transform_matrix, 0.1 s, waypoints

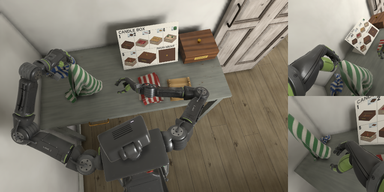R 452 14 978, 0 89 -46, 100 0 0, 40, tips 15 19 125, 24 74 126, 6 74 125, -10 40 66, -22 40 59. L 538 219 1239, 24 -18 -95, -77 57 -30, 0, tips 16 -46 122, 24 -53 125, 6 -50 123, -10 -43 56, -22 -42 51. Base. Camera -54 -41 2052, 36 -8 -93, -25 -97 -2
right matrix: 0.001 1.000 0.001 0.452 0.461 -0.002 0.887 0.014 0.887 0.000 -0.461 0.978; gripper: 0.040; thumb: 0.015 0.019 0.125; index: 0.024 0.074 0.126; middle: 0.006 0.074 0.125; ring: -0.010 0.040 0.066; little: -0.022 0.040 0.059
left matrix: -0.596 -0.767 0.237 0.538 -0.803 0.568 -0.181 0.219 0.004 -0.298 -0.955 1.239; gripper: 0.000; thumb: 0.016 -0.046 0.122; index: 0.024 -0.053 0.125; middle: 0.006 -0.050 0.123; ring: -0.010 -0.043 0.056; little: -0.022 -0.042 0.051
base: 0.000 0.000 0.000

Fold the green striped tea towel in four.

right index: 0.024 0.074 0.125; little: -0.021 0.040 0.059
left matrix: -0.660 -0.718 0.221 0.536 -0.751 0.629 -0.200 0.219 0.005 -0.298 -0.955 1.241; thumb: 0.017 -0.060 0.116; index: 0.021 -0.043 0.121; middle: 0.005 -0.046 0.120; little: -0.021 -0.041 0.051
